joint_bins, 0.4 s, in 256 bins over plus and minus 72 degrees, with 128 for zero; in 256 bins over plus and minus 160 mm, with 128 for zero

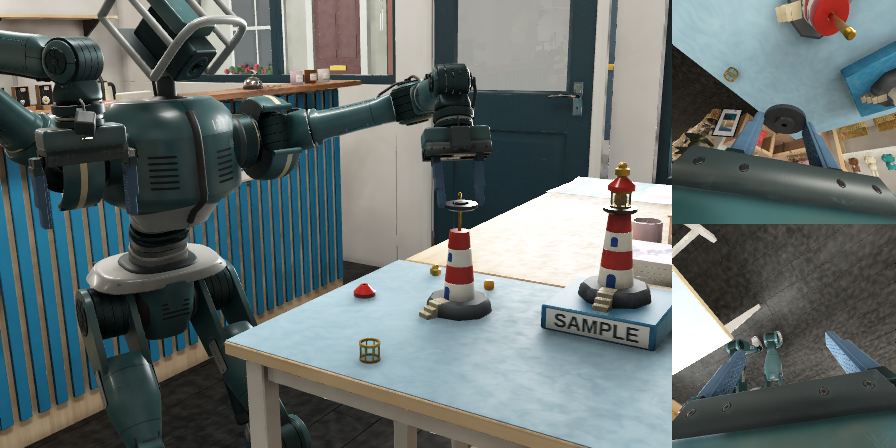R joints -20 136 30 103 -48 83 -149, 411 -298 274, 0 0 -100, 0 -100 0, 110. L joints 110 52 -96 85 101 -75 1, 576 268 236, 36 -23 -90, 54 84 0, 54. Torso joints 314. Base. Camera 1436 -620 497, -78 57 -24, 59 80 -3

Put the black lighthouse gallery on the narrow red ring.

128 128 128 128 128 128 128 255 134 153 132 145 130 117 122 103 129 128 128 128
